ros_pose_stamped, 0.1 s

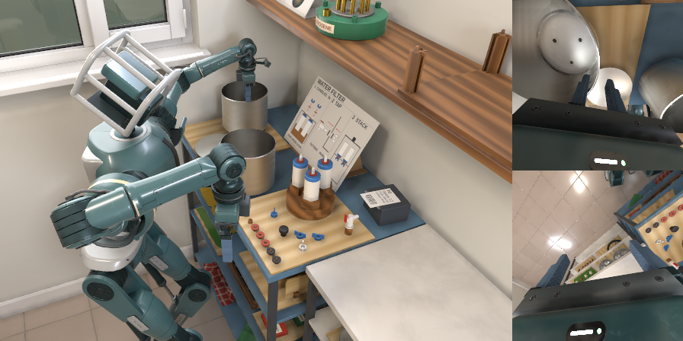R 346 -333 350, 0 0 -100, 0 100 0, 110. L 308 638 203, -2 0 -100, 23 -97 0, 29. Base. Camera 452 -1111 1108, -5 81 -59, 100 6 0
right_pose: {position: {x: 0.3465, y: -0.3332, z: 0.3501}, orientation: {x: 0.000, y: 1.000, z: 0.000, w: 0.000}}
right_gripper: {position: 0.1100}
left_pose: {position: {x: 0.3081, y: 0.6379, z: 0.2029}, orientation: {x: -0.993, y: -0.115, z: 0.007, w: 0.001}}
left_gripper: {position: 0.0293}
base: {forward: 0.0000, left: 0.0000, turn_left: 0.000}

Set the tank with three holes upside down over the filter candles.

right_pose: {position: {x: 0.3466, y: -0.3332, z: 0.3502}, orientation: {x: 0.000, y: 1.000, z: 0.000, w: 0.000}}
left_pose: {position: {x: 0.3077, y: 0.6400, z: 0.2004}, orientation: {x: -0.993, y: -0.118, z: 0.006, w: 0.004}}
